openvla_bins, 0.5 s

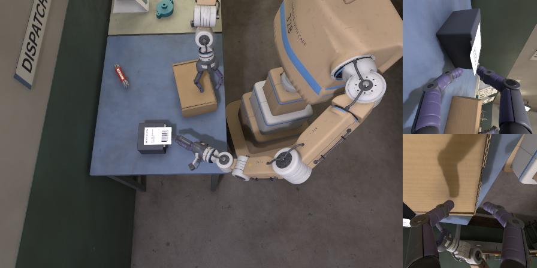R 37 -201 1121, 11 68 72, 97 -22 5, 52, tips 0 -36 146, 0 32 146. L -103 23 1079, -83 -36 42, -25 -43 -87, 24, tips 0 20 146, 0 -20 147. Base. Camera 1101, -3 -32 -95

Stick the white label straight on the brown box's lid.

90 84 120 112 113 131 107 128 132 127 128 128 128 111 119 131 128 128 128 13 128 123 128 128 133 128 128 128 128
